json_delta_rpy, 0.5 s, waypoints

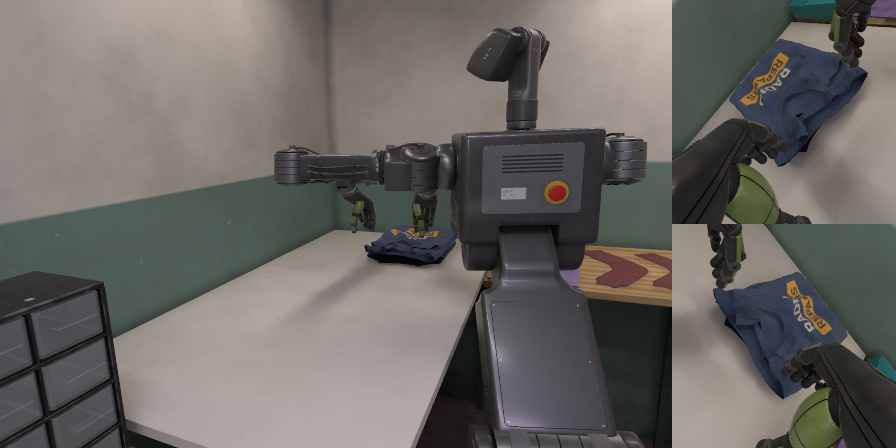R 375 201 147, -4 -1 -100, 100 6 -4, 75, tips 15 2 124, 21 92 125, 4 92 125, -13 92 122, -27 90 109. L 432 386 150, -3 3 -100, -82 57 4, 75, tips 14 -2 124, 21 -92 126, 4 -92 125, -12 -92 122, -28 -93 108. Base. Camera -1008 291 461, 97 13 -20, 12 -99 -4

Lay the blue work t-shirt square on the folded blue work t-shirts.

{"right": {"position": {"x": -4.0, "y": -3.4, "z": 5.0}, "rotation": {"roll": 0.1, "pitch": -0.2, "yaw": 0.0}, "grip": 1.00, "thumb": {"thumb_x": 0.0, "thumb_y": -14.0, "thumb_z": -1.0}, "index": {"index_x": 0.0, "index_y": 11.5, "index_z": 0.0}, "middle": {"middle_x": 0.0, "middle_y": 15.0, "middle_z": 0.0}, "ring": {"ring_x": 0.0, "ring_y": 14.3, "ring_z": -0.4}, "little": {"little_x": -1.0, "little_y": 14.0, "little_z": -6.0}}, "left": {"position": {"x": -10.7, "y": 5.4, "z": 1.1}, "rotation": {"roll": 0.1, "pitch": -0.1, "yaw": 0.3}, "grip": 1.00, "thumb": {"thumb_x": 1.0, "thumb_y": 14.0, "thumb_z": -1.0}, "index": {"index_x": 0.0, "index_y": -12.3, "index_z": -0.8}, "middle": {"middle_x": 0.0, "middle_y": -15.0, "middle_z": 0.0}, "ring": {"ring_x": 0.0, "ring_y": -12.0, "ring_z": 0.0}, "little": {"little_x": -1.0, "little_y": -11.0, "little_z": -6.0}}}
